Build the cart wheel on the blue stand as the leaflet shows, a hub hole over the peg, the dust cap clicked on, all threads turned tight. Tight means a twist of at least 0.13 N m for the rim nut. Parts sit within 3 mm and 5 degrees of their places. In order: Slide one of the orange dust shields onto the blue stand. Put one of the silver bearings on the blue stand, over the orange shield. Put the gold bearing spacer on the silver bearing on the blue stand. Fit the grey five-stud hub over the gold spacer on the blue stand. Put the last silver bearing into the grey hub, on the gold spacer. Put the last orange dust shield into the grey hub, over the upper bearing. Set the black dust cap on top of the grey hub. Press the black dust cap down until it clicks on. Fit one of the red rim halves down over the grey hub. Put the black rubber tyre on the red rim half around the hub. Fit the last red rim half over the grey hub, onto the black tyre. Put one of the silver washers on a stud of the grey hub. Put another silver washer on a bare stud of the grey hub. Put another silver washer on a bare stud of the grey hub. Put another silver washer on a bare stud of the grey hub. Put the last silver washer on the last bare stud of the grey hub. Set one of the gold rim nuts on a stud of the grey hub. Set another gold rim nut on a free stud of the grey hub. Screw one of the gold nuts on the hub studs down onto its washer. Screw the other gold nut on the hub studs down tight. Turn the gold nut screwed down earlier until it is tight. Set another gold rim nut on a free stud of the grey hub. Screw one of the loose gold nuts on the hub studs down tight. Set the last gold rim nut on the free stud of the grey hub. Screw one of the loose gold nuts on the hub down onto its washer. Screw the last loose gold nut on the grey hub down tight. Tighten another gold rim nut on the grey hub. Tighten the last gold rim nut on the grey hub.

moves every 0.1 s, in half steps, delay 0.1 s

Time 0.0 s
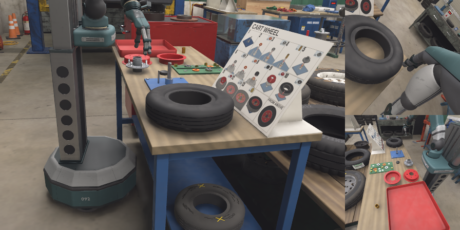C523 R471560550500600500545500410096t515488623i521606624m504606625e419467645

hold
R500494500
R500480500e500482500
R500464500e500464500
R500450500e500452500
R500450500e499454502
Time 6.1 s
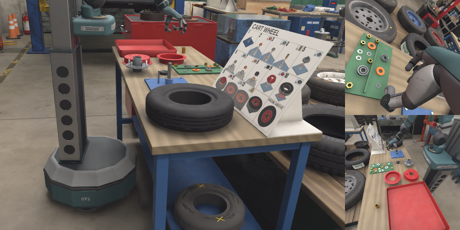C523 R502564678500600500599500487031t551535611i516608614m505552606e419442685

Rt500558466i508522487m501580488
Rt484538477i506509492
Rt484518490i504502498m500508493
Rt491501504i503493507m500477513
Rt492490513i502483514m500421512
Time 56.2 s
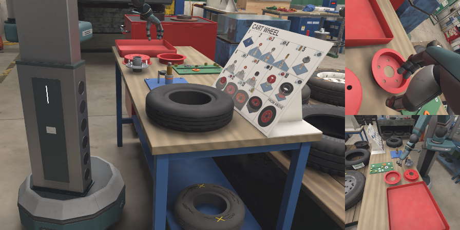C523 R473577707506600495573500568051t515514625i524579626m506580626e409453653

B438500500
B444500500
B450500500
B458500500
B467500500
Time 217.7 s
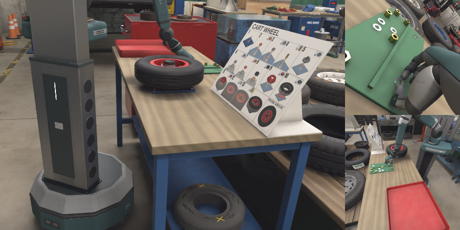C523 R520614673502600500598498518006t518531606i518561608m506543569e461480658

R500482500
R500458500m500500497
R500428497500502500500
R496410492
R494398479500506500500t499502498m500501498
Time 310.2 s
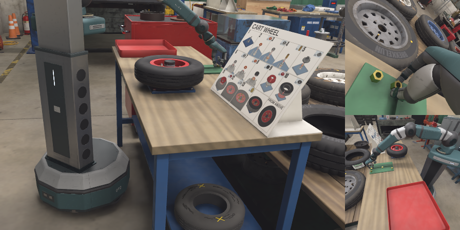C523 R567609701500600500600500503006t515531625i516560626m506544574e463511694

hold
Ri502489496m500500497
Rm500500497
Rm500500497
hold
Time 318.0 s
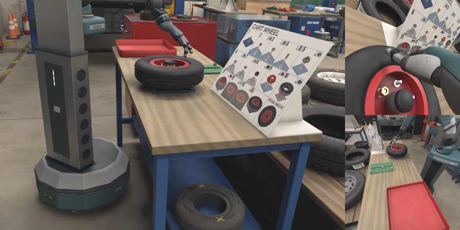C523 R503577621499600497588500452031t567592584i524637603m504638615e426459663

Rt496502499i502500500m500500499
Rt496492510i502491509m500451520
Rt488486516i502476518m501403500
Rt479481516i502478515m501402459
Rt478485509i501480511m500439442
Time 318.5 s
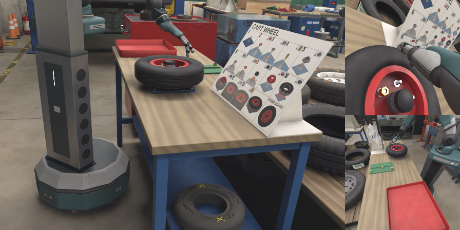C523 R503577621499600497588500452000t552591589i528625613m506576622e426459663

Rt484492502i500489505
Rt493496500i500494503
Rt499497501m500500493
R497498497502500501500m500501495
R476496488503506505500t500498501
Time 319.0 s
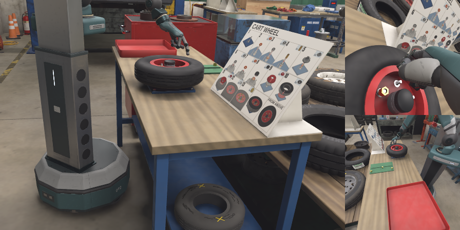C523 R503577621499600497588500452000t533579594i529610621m505539567e426459663

R453490475506512508500t500499500
R428484462511518512500t499500500
R413480455515522517500
R409490454516524518500
R419504457514522514500
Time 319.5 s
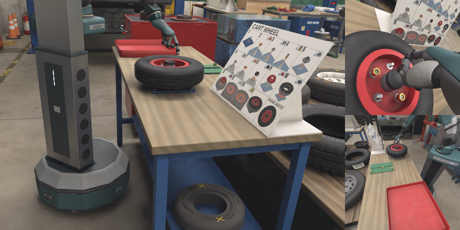C523 R487574614489599507580513441000t533578595i529610621m505540564e418454661

R446520469508516509500
R473530483503508505500
R488524493
hold
R498500499500500500500
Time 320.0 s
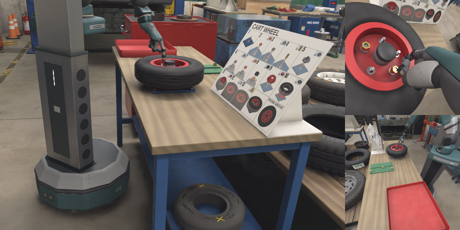C523 R477578609485598514573521434000t533578595i529610621m505540564e417456658

hold
R501502498
R501518498
R498532499
R497538500
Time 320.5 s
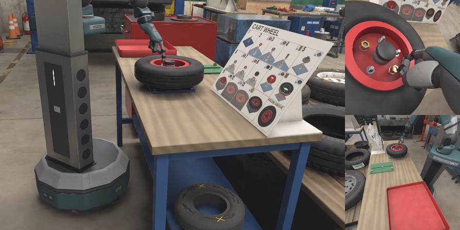C523 R477579609485598514573521434000t533578595i529610621m505540564e418457657

R496532499
R487520500500502500500
R480508499500504500500
R476502501
R477500507500502500500i499497501
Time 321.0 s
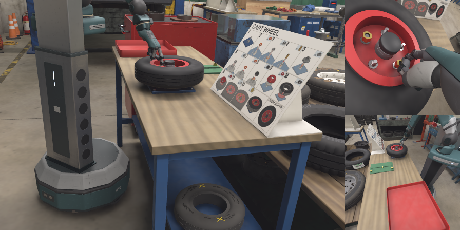C523 R474586608485598514571521433000t533578595i530613620m505540564e419459654

R481500513
R485500519
R495500522500496500500i501495502
R502500523
R513500519500494500500i503496502
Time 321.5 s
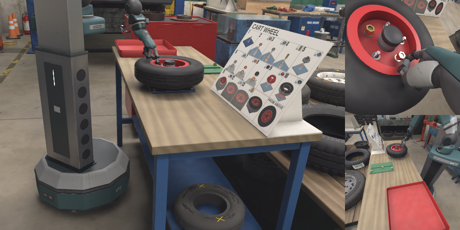C523 R470586612485598514572520433000t533578595i525610621m505540564e418457656

R520498516502494501500
R526492509502494501500i504500500
R527486499500496500500
R524488489
R520498482i501505498
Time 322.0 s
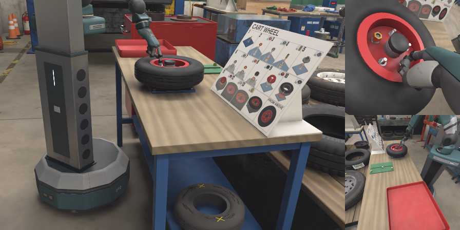C523 R475584613484598514574521436000t533578595i530605623m505540564e419457657

R506508479500502500500i499504499
R494514479500504500500
R484510485500506500500
R479506491
R476502498500504500500i498499500
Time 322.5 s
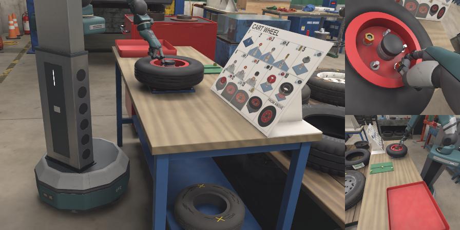C523 R476586609485598514572521434000t533578595i530613620m505540564e420459654

R475500505
R481500513i499496501
R488500518i500494502
R495500522500496500500
R504500521i502497501
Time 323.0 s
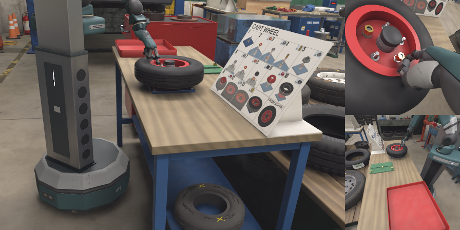C523 R471586611485598514571521433000t533578595i527609621m505540564e418457656

R512500517500494500500i503498501
R520498514500494500500
R523492506500494500500i503501500
R525484497i502503499
R524488486
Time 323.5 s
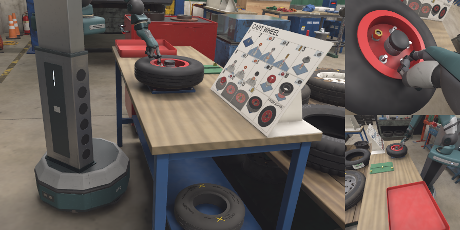C523 R474585614485598513574520436000t533578595i529604623m505540564e419457657

R520498482i500505498
R506510479500502500500i499503499
R494514479500504500500
R484512485500506500500
R479506491
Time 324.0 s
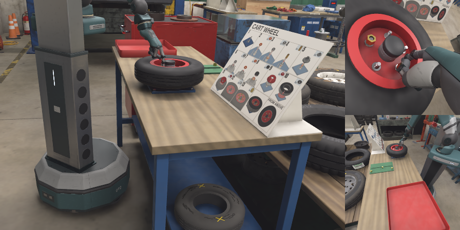C523 R477586610485598514573520435000t533578595i530611621m505540564e420459655

R476502498500504500500i499498501
R477498507i499497501
R481498513i499495502
R486500520
R495500522502496501500i501494502
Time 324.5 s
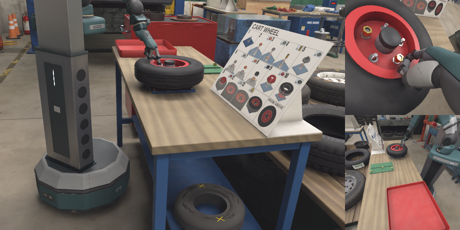C523 R471586610486598514571520432000t533578595i527612620m505540564e418458655

R502500523
R513500519500494500500
R521498515500494500500
R525492507500494500500i503500500
R525484497
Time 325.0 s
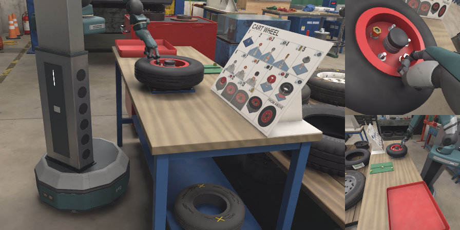C523 R473586614484598514573521435000t533578595i528604623m505540564e419457657

R523488488i502504499
R521498481
R508510478500502500500i500504499
R494514479500504500500i499502499
R483510486500506500500
